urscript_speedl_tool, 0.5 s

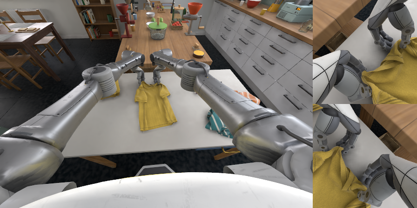R 8 585 660, 4 89 -45, -41 43 81, 23, tips 15 31 134, 25 70 135, 7 70 135, -11 70 131. L -124 585 649, 4 90 -44, -28 -42 -87, 22, tips 15 -32 134, 24 -70 136, 7 -70 135, -12 -70 132. Base. Camera 1412, 0 80 60, 100 0 0

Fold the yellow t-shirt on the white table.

speedl(in_tool([-0.012, 0.006, -0.055, -0.16, -0.26, 0.04]), a=5) # right
rq_move(168) # right
set_thumb([-0.002, -0.011, -0.001]) # right
set_index([0.000, 0.012, 0.000]) # right
set_middle([0.000, 0.011, 0.000]) # right
set_ring([0.000, 0.013, -0.001]) # right
speedl(in_tool([-0.013, -0.007, -0.057, 0.14, -0.26, -0.03]), a=5) # left
rq_move(167) # left
set_thumb([-0.002, 0.012, 0.000]) # left
set_index([0.000, -0.014, 0.000]) # left
set_middle([0.000, -0.013, 0.000]) # left
set_ring([0.000, -0.014, 0.000]) # left
set_base([0.000, 0.000, 0.000])
